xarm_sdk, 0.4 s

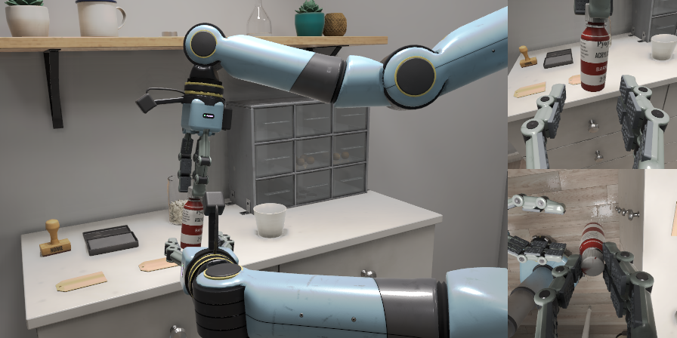R 649 -50 209, 8 18 -98, 66 -74 -8, 23. L 628 7 135, 55 -83 -11, -83 -53 -16, 56. Camera 335 610 413, 30 -93 -23, -95 -30 -3
right.set_servo_cartesian([649.1, -49.7, 209.2, -175.2, -10.0, 41.0])
right.set_gripper_position(189)
left.set_servo_cartesian([628.2, 7.3, 135.4, -124.5, -79.0, -112.7])
left.set_gripper_position(456)

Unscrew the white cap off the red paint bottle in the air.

right.set_servo_cartesian([649.0, -49.7, 209.5, -175.2, -10.0, 41.0])
right.set_gripper_position(1)
left.set_servo_cartesian([645.2, -22.0, 130.3, -122.5, -79.3, -114.6])
left.set_gripper_position(403)
